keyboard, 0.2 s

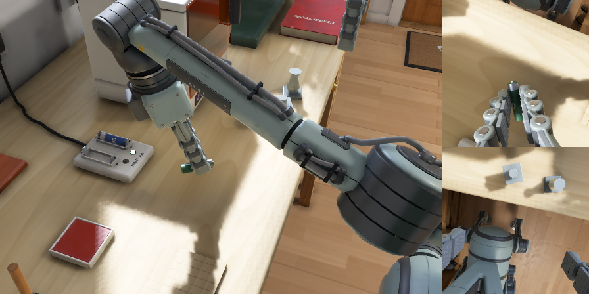R 213 353 668, 0 100 0, 35 0 94, 116. L -28 477 500, 30 95 8, 26 0 -97, 13. Camera 1433, 1 67 74, 100 -1 0

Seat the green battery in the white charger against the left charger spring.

L> a14 w6 i1 q15 l1 x13
